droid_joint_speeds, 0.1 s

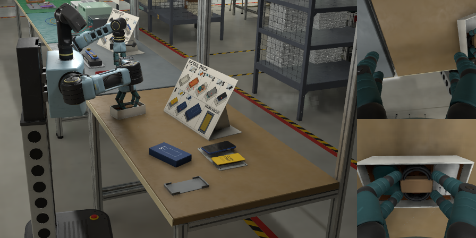R joints 97 -18 -98 76 98 -81 71, 342 181 48, 1 1 -100, 93 36 1, 45, tips 19 -30 131, 19 31 131, -19 31 131, -19 -31 131. L joints -38 87 66 123 104 -115 123, 330 387 197, 0 0 -100, 0 -100 0, 112, tips 19 66 131, 19 -66 131, -19 -66 131, -19 66 131. Torso joints 594. Base. Camera 41 -2232 962, 21 90 -38, 97 -22 1

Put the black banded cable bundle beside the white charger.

[0.00, 0.00, 0.00, 0.00, 0.00, 0.00, 0.00, 0.73, 0.000, 0.000, 0.000, 0.000, 0.000, 0.000, 0.000, 0.000, 0.000, 0.000, 0.000, 0.000, 0.00, 0.00, 0.00, 0.00, 0.00, 0.00, 0.00, 0.00, 0.000, 0.000, 0.000, 0.000, 0.000, 0.000, 0.000, 0.000, 0.000, 0.000, 0.000, 0.000, 0.000, 0.000, 0.000, 0.00]
